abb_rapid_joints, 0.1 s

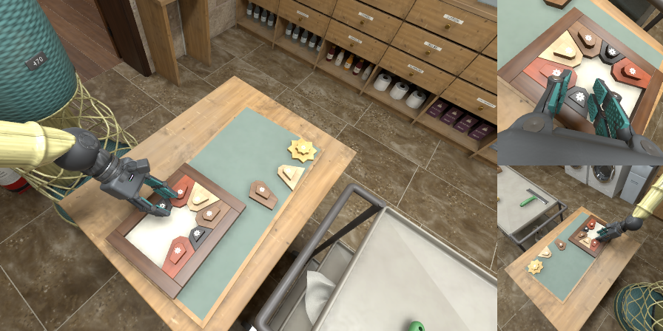R joints 138 34 22 131 -137 -36 -71, 689 -201 61, 60 8 -80, 14 -99 0, 41. Torso joints 595. Camera 944 -376 676, -13 51 -85, 93 36 7
MoveAbsJ [137.6,33.7,21.9,130.7,-137.2,-35.8,-71.5], vmax, fine, tool0;
g_MoveTo 40.8;
Set_torso [594.6];

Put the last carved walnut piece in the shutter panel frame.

MoveAbsJ [139.0,33.3,21.5,130.7,-136.1,-34.7,-72.3], vmax, fine, tool0;
g_MoveTo 63.9;
